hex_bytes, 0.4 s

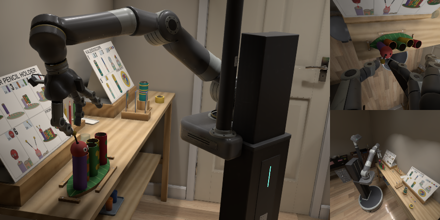R -256 374 1041, 14 96 26, 31 -29 91, 26, tips 0 -26 176, 30 111 168, 0 24 179, -30 111 167. Base. Camera 612, 1 29 96, 100 -4 0

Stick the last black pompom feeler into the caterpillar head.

7FC7FD7A7800800800D2A8008008008008727A38008008008008567C3800800800
